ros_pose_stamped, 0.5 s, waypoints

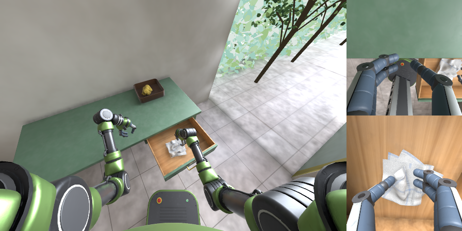R 531 -55 746, 0 0 -100, -75 -66 1, 35, tips 0 -27 146, 12 26 147, -12 25 147. L 511 308 921, 0 0 -100, 42 -91 0, 23, tips 0 21 145, 12 -19 147, -12 -19 147. Base. Head 0 52. Camera 109 1 1636, 62 0 -79, 0 -100 0
right_pose: {position: {x: 0.5314, y: -0.0553, z: 0.7463}, orientation: {x: 0.911, y: -0.413, z: -0.001, w: 0.002}}
right_gripper: {position: 0.0353}
right_thumb: {thumb_x: 0.0000, thumb_y: -0.0268, thumb_z: 0.1456}
right_index: {index_x: 0.0115, index_y: 0.0260, index_z: 0.1468}
right_middle: {middle_x: -0.0115, middle_y: 0.0251, middle_z: 0.1469}
left_pose: {position: {x: 0.5110, y: 0.3084, z: 0.9212}, orientation: {x: 0.977, y: 0.213, z: -0.002, w: 0.001}}
left_gripper: {position: 0.0226}
left_thumb: {thumb_x: 0.0000, thumb_y: 0.0206, thumb_z: 0.1455}
left_index: {index_x: 0.0115, index_y: -0.0190, index_z: 0.1468}
left_middle: {middle_x: -0.0115, middle_y: -0.0194, middle_z: 0.1465}
base: {forward: 0.0000, left: 0.0000, turn_left: 0.000}
head: {pan: 0.001, tilt: 0.906}

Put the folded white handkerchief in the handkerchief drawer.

right_pose: {position: {x: 0.5369, y: -0.0535, z: 0.7111}, orientation: {x: 0.893, y: -0.449, z: -0.002, w: 0.003}}
right_gripper: {position: 0.0177}
right_thumb: {thumb_x: 0.0000, thumb_y: -0.0176, thumb_z: 0.1455}
right_index: {index_x: 0.0115, index_y: 0.0170, index_z: 0.1468}
right_middle: {middle_x: -0.0115, middle_y: 0.0145, middle_z: 0.1469}
left_pose: {position: {x: 0.5111, y: 0.3084, z: 0.9213}, orientation: {x: 0.976, y: 0.216, z: -0.001, w: 0.004}}
left_thumb: {thumb_x: 0.0000, thumb_y: 0.0212, thumb_z: 0.1454}
left_index: {index_x: 0.0115, index_y: -0.0188, index_z: 0.1468}
left_middle: {middle_x: -0.0115, middle_y: -0.0191, middle_z: 0.1464}
base: {forward: 0.0002, left: 0.0004, turn_left: 0.000}
